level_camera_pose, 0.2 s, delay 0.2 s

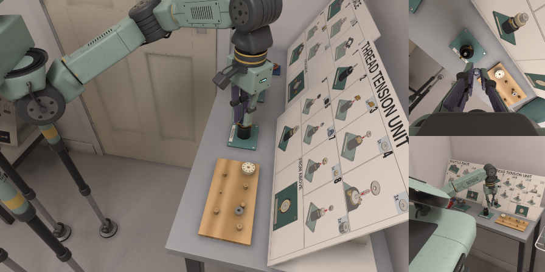R 85 422 493, 0 100 0, 58 0 -82, 14. Camera 529, -1 70 71, 100 2 0
R521606373500600500558500418014

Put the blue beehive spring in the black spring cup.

R524607383500600500557500418011
